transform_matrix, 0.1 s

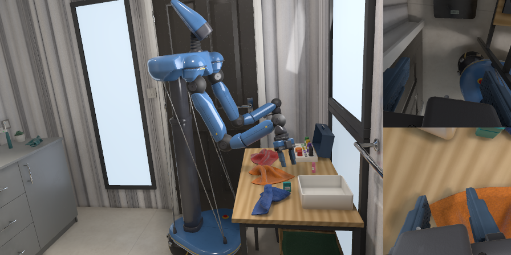R 564 -310 95, 21 -28 -94, -80 -61 0, 49. L 458 449 36, 0 0 -100, 0 -100 0, 94. Base. Camera 625 -1838 712, -34 91 -25, 94 32 -11
right matrix: 0.568 -0.795 0.211 0.564 -0.745 -0.606 -0.278 -0.310 0.349 0.001 -0.937 0.095; gripper: 0.049
left matrix: 1.000 0.000 0.000 0.458 0.000 -1.000 0.000 0.449 0.000 0.000 -1.000 0.036; gripper: 0.094
base: 0.000 0.000 0.000

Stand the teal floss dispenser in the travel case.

right matrix: 0.452 -0.876 0.167 0.558 -0.821 -0.482 -0.306 -0.354 0.349 0.001 -0.937 0.093
